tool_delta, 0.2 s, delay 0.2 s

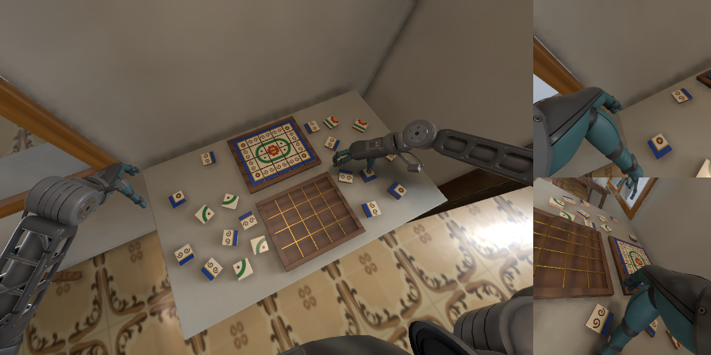R 300 649 321, 0 100 1, -98 -1 20, 96, tips 15 -12 123, 23 106 124, 6 106 125, -10 40 66. L -367 554 206, 15 99 0, 47 -7 -88, 96, tips 15 12 123, 23 -106 124, 6 -106 125, -10 -40 66. Base. Head -19 67. Camera 733, 0 92 39, 100 0 0

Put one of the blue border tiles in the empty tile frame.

R500500499t500500500i499500500m500500500r500500500 L531499541505497497500t500500500i499500500m500500500r500499501 B500500500
